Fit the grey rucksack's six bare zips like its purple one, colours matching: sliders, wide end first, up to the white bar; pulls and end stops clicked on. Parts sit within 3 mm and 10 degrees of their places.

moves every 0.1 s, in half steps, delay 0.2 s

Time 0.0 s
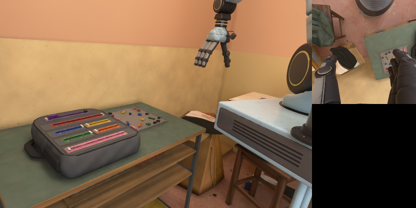C518 R580524524500600499410500457152t500408676i530590678m500590678r470590678e614394432

hold
B505500500
B518500500
B534500500
B543500500
B540500500
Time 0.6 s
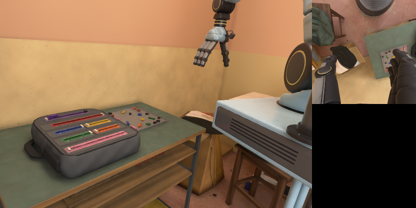C518 R577524530500600500410500457152t500408676i530590678m500590678r470590678e611394438

B527500500
hold
hold
hold
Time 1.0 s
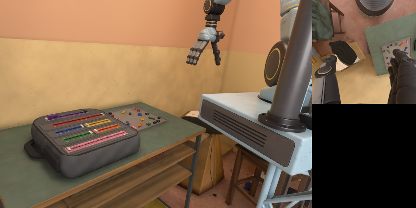C518 R572525542500600499410500457152t500408676i530590678m500590678r470590678e606394448

hold
hold
hold
hold
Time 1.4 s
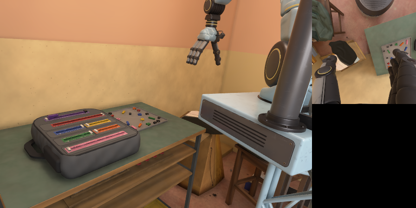C518 R572525541500600499410500457152t500408676i530590678m500590678r470590678e606394448

Ri500504498r500504498
Ri500515493r500515493
Ri500524487r500524487
Ri500527483r500527483
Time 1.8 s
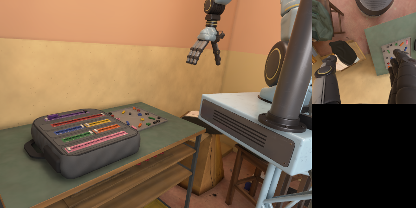C518 R572524541500600499410500457152t500408676i530592677m500590678r470592677e606394448

Ri500521485r500521485
hold
hold
hold
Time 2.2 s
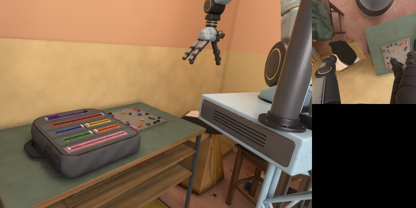C518 R572524541500600499410500457152t500407676i530623658m500590678r470623658e606394448

R486510495500506500500t500501500m500499500
R474522488502514501500t500504500m500496500
R464530485500518503500t500508500m500493500
R464530485500518503500t500510500m500491500
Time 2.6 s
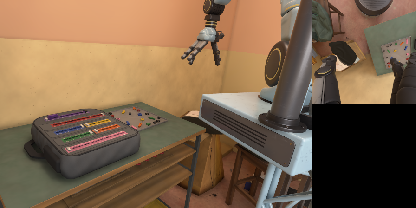C518 R570527540500600500408500461152t500409676i530625657m500588678r470625657e605395449

R464530485499518502500t500511500m500490500
R460530483499520502500t500509499m500490499
R460530483500520503500t500507499m500490499
R462530484500520503500t500506499m500490499
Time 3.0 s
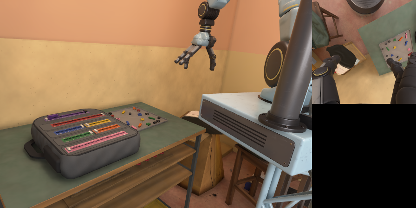C518 R562533537499600499403498474131t500421676i530625657m500575679r470625657e602396451

R464530485499520502500t500506500m500490500
R462530484499518502500t500507500m500489500
R460530483500518503500t500508500m500489500
R462530484502520501500t500509500m500488500
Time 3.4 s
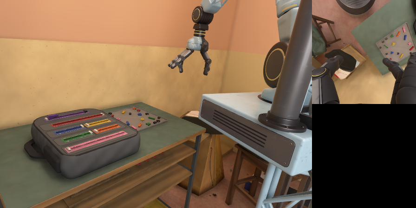C518 R555539534498600499401498487114t500427676i530625657m500565678r470625657e599397453

R462530484502520501500t500509500m500488500
R462532484500518503500t500509500m500488497
R462530484500518503500t500509500m500489492
R462530484500520503500t500509500m500489487
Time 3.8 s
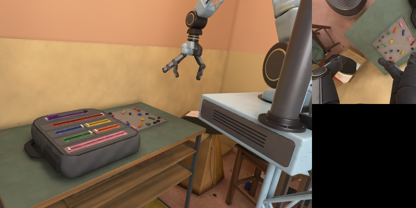C518 R546546530496600500400496503087t500438676i530625657m500548677r470625657e593399456

R461530485500520503500t500509500m500490486
R462530484500518503500t500509499m500490490
R462530484500518503500t500510494m500490495
R462530481499520502500t500511489m500490498
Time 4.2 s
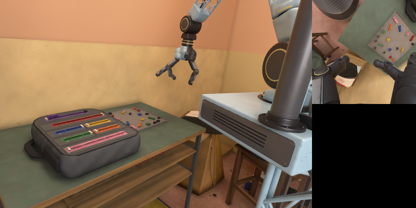C518 R538552527495600501402495517062t500448676i530625657m500534662r470625657e588401459

R462530484500520500500t500511485m500494500
R462530484502518501500t500510487m500495500
R462532484502518501500t500510492m500495500
R462530484500520503500t500508497
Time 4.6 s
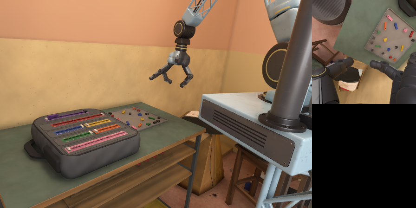C518 R530559524495600502405495530039t500463661i530625657m500525660r470625657e581403461

R461530485500520503500t500506499
R462530484500520503500t500505500
R462530484502518501500t500506500
R462530484502518501500
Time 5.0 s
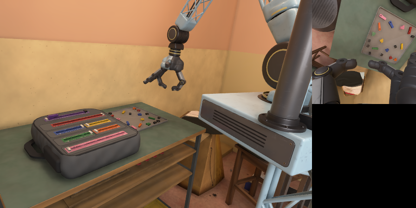C518 R522565520494600503410493544026t500471657i530625657m500521660r470625657e574406463

R462530484502518501500t500505500
R462532484502520501500t500501500m500497499
R464532485500518503500t500504498i500497503m500491496r500497503
R466536485500516503500t500502500i500500499m500501500r500500499
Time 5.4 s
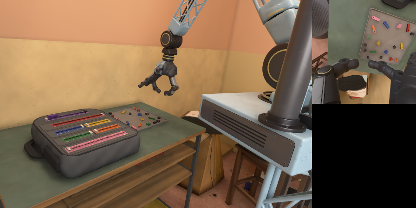C518 R514572517494600504417492556021t500476658i530625657m500520660r470625657e565409463

R470538487502514501500i500500499r500500499
R472542487502514501500t500500501i500502498m500505502r500502498
R477546490502512501500m500502501
R483546492502510501500
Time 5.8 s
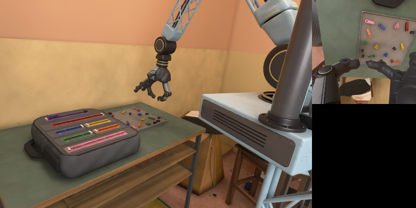C518 R507580514493600506424491565019t500477658i530624657m500520659r470624657e556414464

R485548494502508501500
R488548493502506501500
R492550497500504500500
R496550499
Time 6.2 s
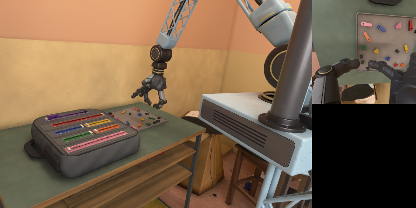C518 R504589513493600506428491569020t500477658i530625657m500520660r470625657e550418466

R497546500
R498540499502500501500
R501524498
hold
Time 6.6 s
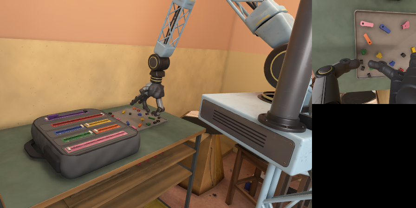C518 R503599513494600506429491570020t500477658i530625657m500520660r470625657e544425470

R500500500
hold
hold
hold
hold
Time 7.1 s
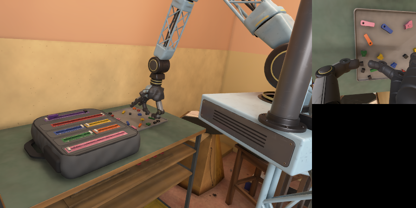C518 R503601513493600507429490570020t500477658i530625657m500520660r470625657e543427471

R496514499t500504500m500497500
R491530498500498500500t500505500m500495500
R491540498t500505500
R494536501500498500500t500504500m500495500
R497528500t500501499i500499501m500497499r500499501
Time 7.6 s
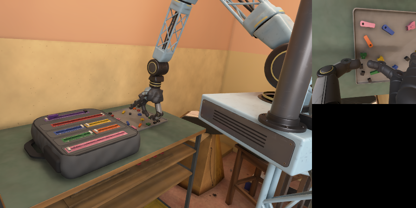C518 R502606512493600507428491569012t500481658i530625657m500517660r470625657e540431473

R499522502t500507496i500495505m500487493r500495505
R500518500t500501500i500500501m500499500r500500501
R500516500t500504499i500498501m500494498r500498501
R500510500t500499502i500502498m500505504r500502498
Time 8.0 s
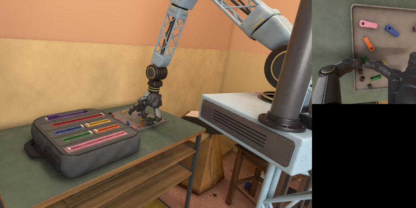C518 R501611512493600507428491569000t500486656i530623659m500508656r470623659e538435475

Ri500503497r500503497
Rt500498502i500505496m500505502r500505496
Ri500505496m500502501r500505496
Rt500497502i500503497r500503497
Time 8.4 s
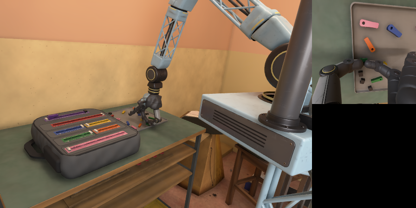C518 R501612512493600507428491569003t500486656i530622659m500513660r470622659e537436476

Rt500497503
hold
Ri500503497r500503497
Rt500497503
hold
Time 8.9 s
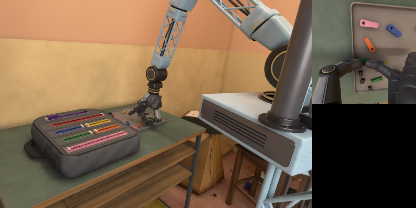C518 R501612512493600507428491569005t500485657i530622659m500513660r470622659e537436476

R502500501
R503496502t500499502i500503497m500499500r500503497
R504496501t500504501m500495500
Rt500505500
R500498500t500506499i500503497m500495500r500503497
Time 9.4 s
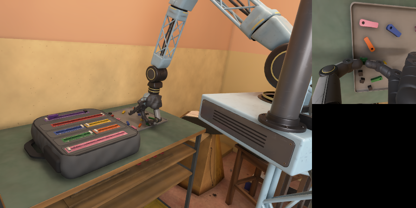C518 R502611513493600507428491569006t500484659i530622660m500513660r470622660e538435476

Rt500501499m500499499
R500502500t500502498i500501499m500496498r500501499
R500508500i500499501r500499501
Ri500497502r500497502
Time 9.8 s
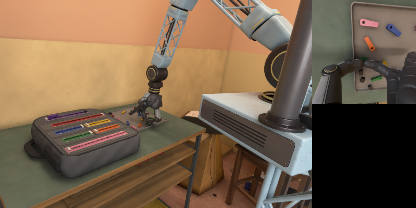C518 R502611513493600507428490569000t500488658i530621660m500509660r470621660e538435476

Rt500502499i500497502m500496498r500497502
Ri500497503r500497503
Ri500493505r500493505
Ri500493505m500495498r500493505
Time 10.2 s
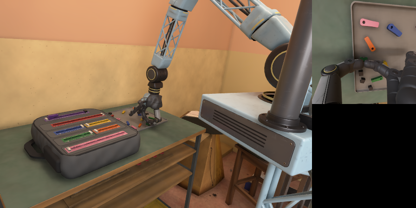C518 R502612512493600507428491569000t500488657i530617664m500509660r470617664e538435476

R500494500t500504498i500493504m500492496r500493504
R500480500t500506498i500493504m500490495r500493504
R500456500t500506497i500492505r500492505
R498432496500496500500i500492505r500492505
